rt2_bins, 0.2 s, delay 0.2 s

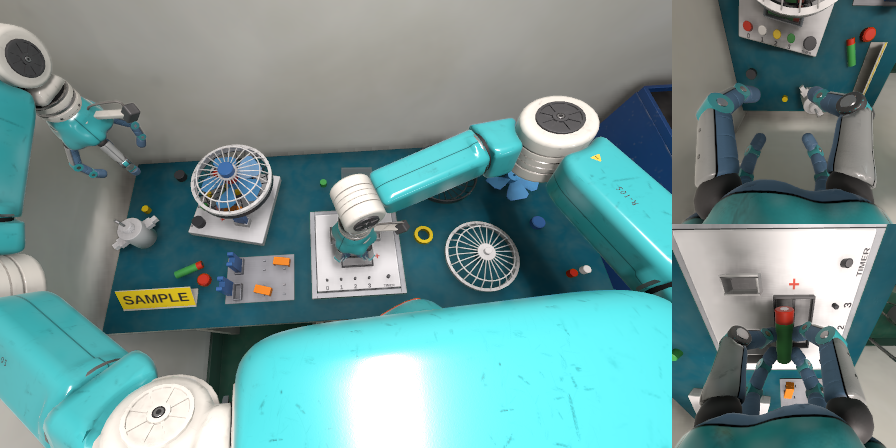R 308 61 59, 0 0 -100, -66 75 0, 21, tips 0 -17 122, 18 0 122, 0 17 122, -17 0 122. L 481 473 223, 1 0 -100, -74 -67 0, 70, tips 0 41 123, 41 0 123, 0 -41 123, -41 0 123. Base. Camera 110 109 694, 38 -3 -93, -12 -99 -2

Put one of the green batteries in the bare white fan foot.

0 128 127 124 128 128 128 243 128 128 128 128 128 128 128 128 128 128 128 128 128 128 128 128 128 128 114 128 128 128 128 128 128 128 128 128 128 128 128 128 128 128
